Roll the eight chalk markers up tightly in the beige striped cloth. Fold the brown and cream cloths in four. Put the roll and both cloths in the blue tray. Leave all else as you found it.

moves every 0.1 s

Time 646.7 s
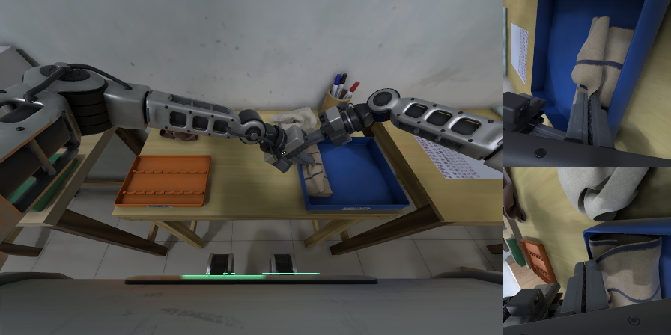C556 R538594334424565500565576500002e615544273 L543594317579562501438579499002e434535303 E500556

hold
hold
hold
hold
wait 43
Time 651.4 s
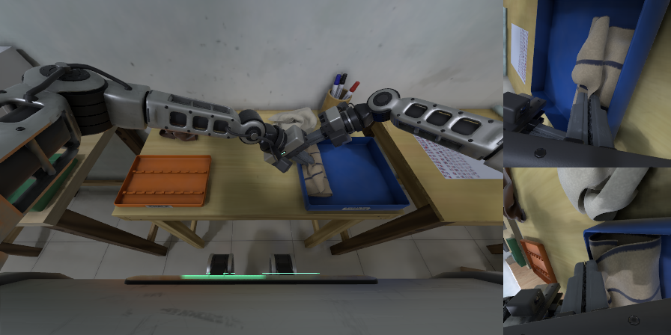C556 R538594334424565500565576500002e615544273 L543594317579562501438579499002e434535303 E500556

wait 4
R498500501500500500515
R497500502500500500510
R497500502 L501499499
R498500502500500499500e499496503
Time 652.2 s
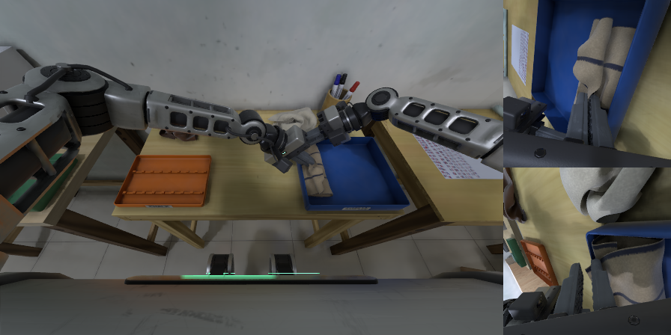C556 R537594335424565500565576500012e615544274 L543594317579562501438579499002e434535303 E500556

R498499502
R498499503
R499500505500500499500
R499499507500500498500
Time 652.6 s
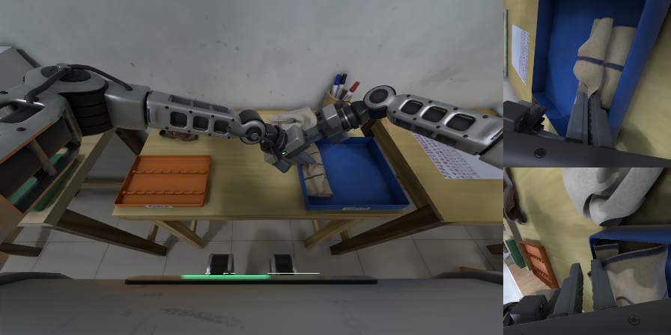C556 R537594336424565500565576500012e614543275 L544594317579562501438579499002e434535303 E500556

R498498509
R498498510500500499500
R499498510500500498500
R500497507
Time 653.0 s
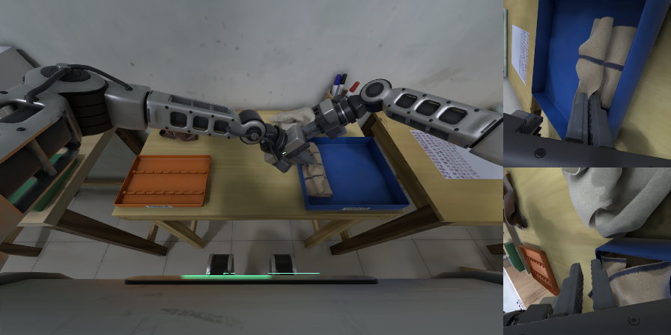C556 R536593340426568500568574501012e611542279 L543594317579562501438579499002e434535303 E500556

R502496505
R503494503500500499500
R506492502
R508490502500500499500
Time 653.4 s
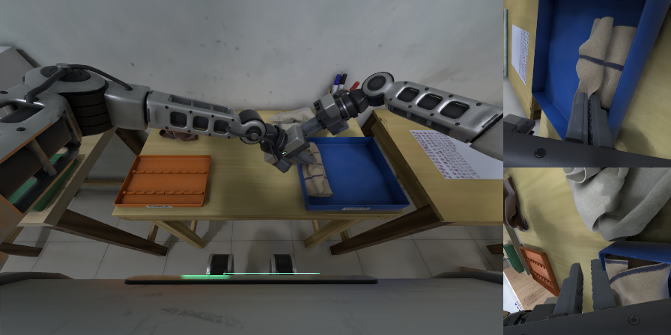C556 R537591342427569499569573500012e611541279 L543594317579562501438579499002e434535303 E500556

R511488502
R511487501500500499500
R508491500
hold
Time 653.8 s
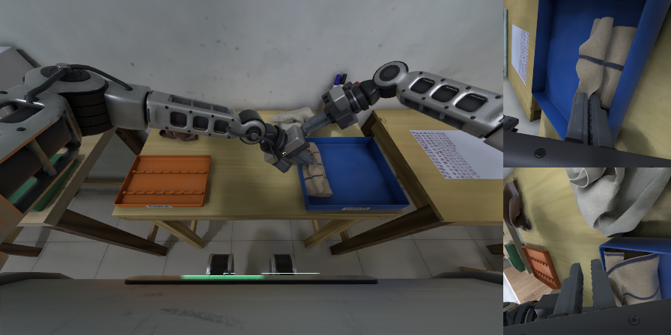C556 R541586342428570500570572500012e613539278 L543594317579562501438579499002e434535303 E500556

hold
hold
R514501495500500500488
R528501491
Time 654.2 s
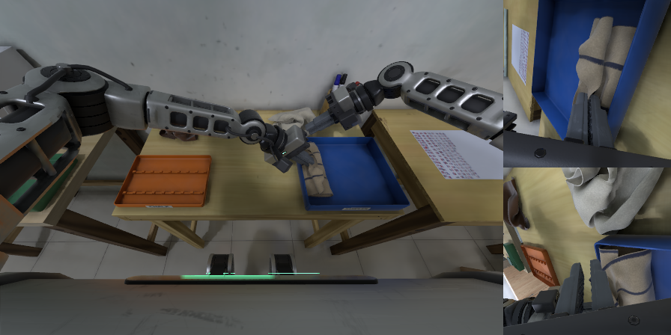C556 R544586341428570500570572500010e614539277 L544594317579561501439579499002e434535302 E500556

R534502488
R530502487500500499500
R526503486e512494484
R523504486e511493484
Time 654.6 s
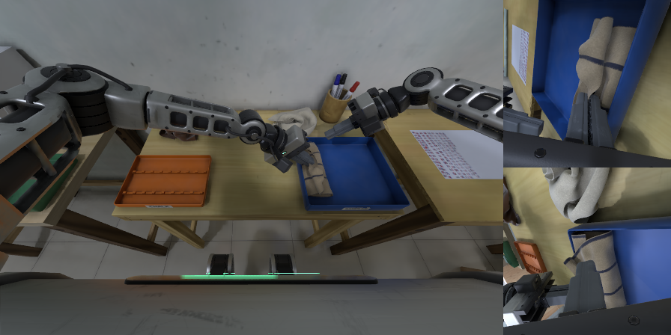C556 R558587335429570500570571500000e620537269 L543594317579562501438579499002e434535303 E500556

R518504485
R514505484
R509508482
R507511480500500499500
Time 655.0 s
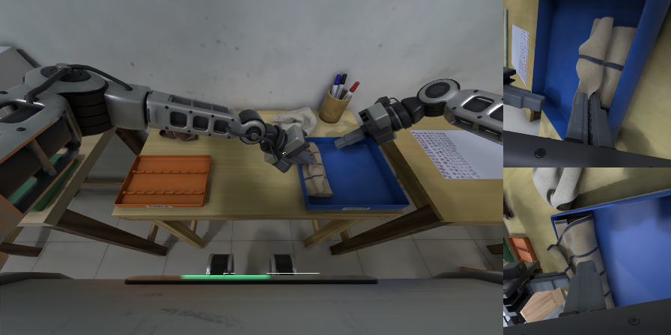C556 R563590328429570500570571500000e624536262 L543594317579562501438579499002e434535303 E500556

R505515478
R504518477
R503518481
R502515486
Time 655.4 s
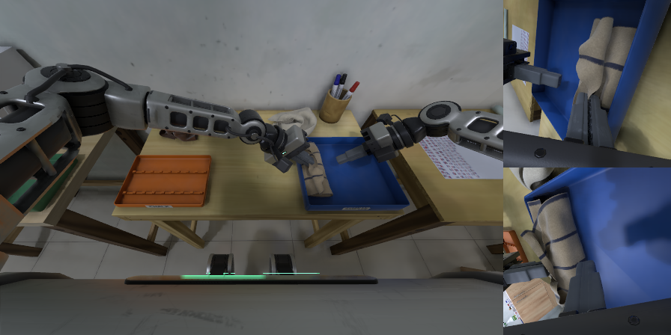C556 R565597320429571500571571500000e627535255 L543594317579562501438579499002e434535303 E500556

R500512492
R498509495
R496507498
R494506499
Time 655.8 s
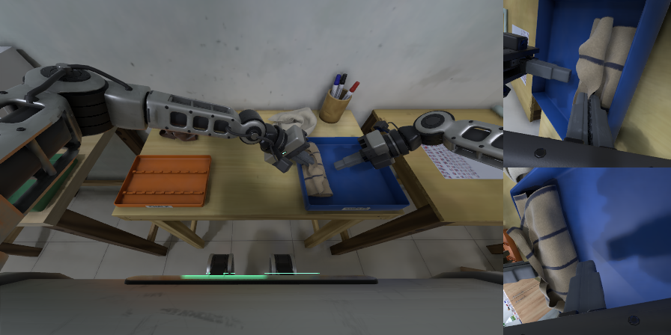C556 R564601318429571500571571500000e627536254 L543594317579562501438579499002e434535303 E500556

R493505499
R492504499
hold
hold
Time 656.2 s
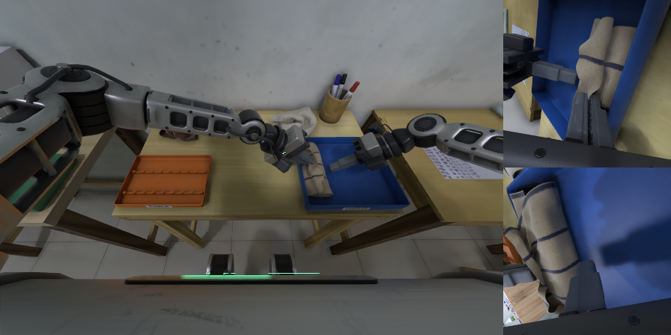C556 R562602317429571500571571500000e626537255 L544594317579562501438579499002e434535303 E500556

R500500500
hold
R499500500
R497502500
R495504500
R495504500
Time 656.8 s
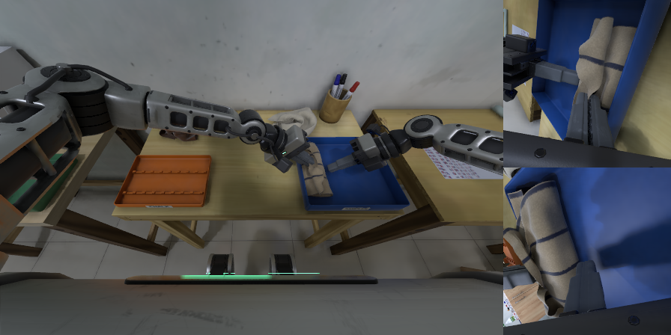C556 R560603317429571500571571500000e626538256 L543594317579562501438579499002e434535303 E500556

R495503501
R496503501
R497502500
R497501500
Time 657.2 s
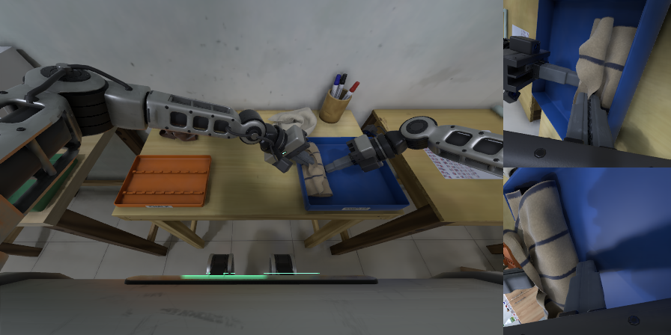C556 R559604317429571500571571500000e625538257 L543594317579562501438579499002e434535303 E500556

hold
R497501500
hold
R497501500
